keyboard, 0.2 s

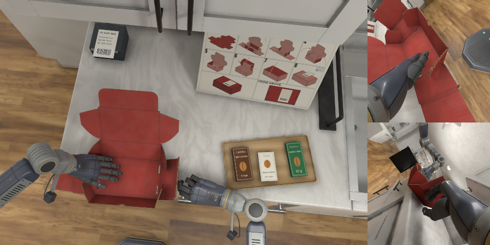R 14 1027 107, -51 72 47, -83 -56 -3, 20, tips 15 29 124, 23 64 125, 7 64 125, -10 40 66, -22 39 59. L -322 1059 145, -25 97 2, -97 -25 3, 30, tips 55 -104 74, 27 -144 97, 5 -154 102, -18 -145 97, -39 -120 88. Base. Camera 1990, 0 95 30, 100 -1 0

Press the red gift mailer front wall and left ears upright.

R> a20 f2 w3 L> r1 x15 middle 0 -1 -1
